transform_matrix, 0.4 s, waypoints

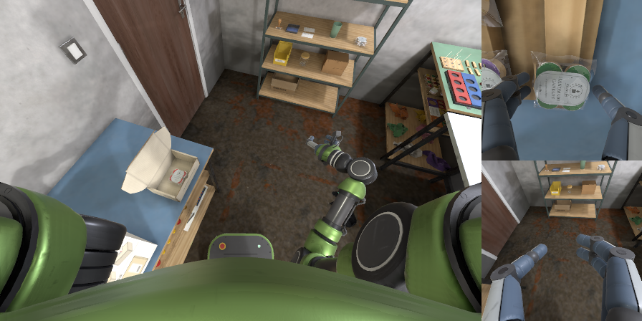R 524 -330 1082, 85 -11 -51, -13 -99 0, 45, tips 0 -31 145, 12 30 146, -12 30 146. L 157 862 849, -5 2 -100, 38 93 0, 96, tips 0 57 145, 12 -56 146, -12 -56 147. Base. Head 0 62. Camera 96 3 1696, 47 0 -88, 0 -100 0
right matrix: 0.503 -0.130 0.855 0.524 -0.062 -0.992 -0.114 -0.330 0.862 0.005 -0.506 1.082; gripper: 0.045; thumb: 0.000 -0.031 0.145; index: 0.012 0.030 0.146; middle: -0.012 0.030 0.146
left matrix: -0.926 0.375 -0.049 0.157 0.375 0.927 0.018 0.862 0.052 -0.002 -0.999 0.849; gripper: 0.096; thumb: 0.000 0.057 0.145; index: 0.012 -0.056 0.146; middle: -0.012 -0.056 0.147
base: 0.000 0.000 0.000
head: 0.001 1.081

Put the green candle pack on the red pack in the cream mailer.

right matrix: 0.503 -0.130 0.855 0.524 -0.063 -0.992 -0.114 -0.330 0.862 0.004 -0.506 1.082; index: 0.012 0.031 0.146
left matrix: -0.926 0.374 -0.049 0.157 0.374 0.927 0.019 0.862 0.052 -0.001 -0.999 0.849; gripper: 0.072; thumb: 0.000 0.045 0.146; index: 0.012 -0.042 0.146; middle: -0.012 -0.044 0.147
